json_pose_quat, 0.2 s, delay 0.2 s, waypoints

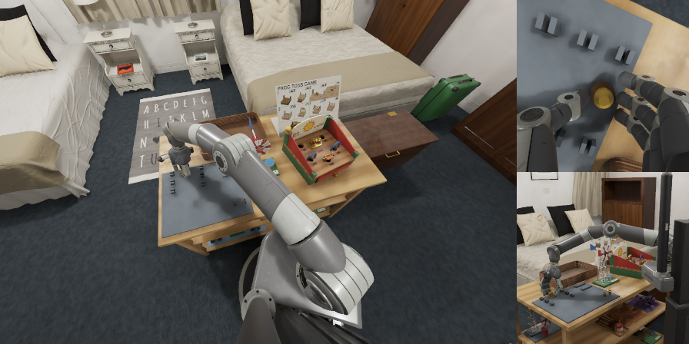R 397 695 39, -15 18 -97, 66 75 4, 38, tips 0 -31 176, 30 29 178, 0 29 178, -30 29 178. Camera 6 174 837, 51 13 -85, 25 -97 0
{"arm": {"position": [0.397, 0.695, 0.039], "rotation": [0.100, -0.351, -0.929, -0.057], "gripper": 0.038, "thumb": [0.000, -0.031, 0.176], "index": [0.030, 0.029, 0.178], "middle": [0.000, 0.029, 0.178], "ring": [-0.030, 0.029, 0.178]}}

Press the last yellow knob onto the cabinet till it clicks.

{"arm": {"rotation": [0.099, -0.347, -0.931, -0.055], "gripper": 0.027, "thumb": [0.000, -0.025, 0.176], "index": [0.030, 0.021, 0.178], "middle": [0.000, 0.023, 0.178], "ring": [-0.030, 0.021, 0.178]}}
